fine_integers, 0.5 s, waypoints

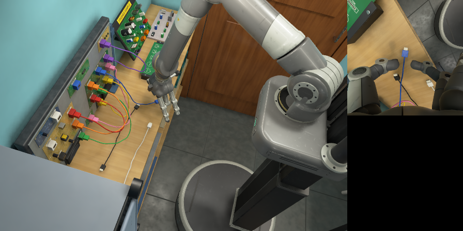R 553 -158 853, 9 -12 -99, -80 58 -14, 25, tips 0 -25 158, 30 125 157, 0 22 160, -30 125 157. Base. Camera 342 651 1946, 8 -56 -83, -95 -31 11
55254,-15765,85262,-14133,27686,-2232,2462,0,-2547,15770,3034,12496,15671,0,2244,15974,-3034,12464,15671,0,0,0

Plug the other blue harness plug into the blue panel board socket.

55709,-15945,80097,-13635,28997,-491,2454,0,-2553,15777,3034,12449,15641,0,2270,15987,-3034,12431,15709,15,0,0
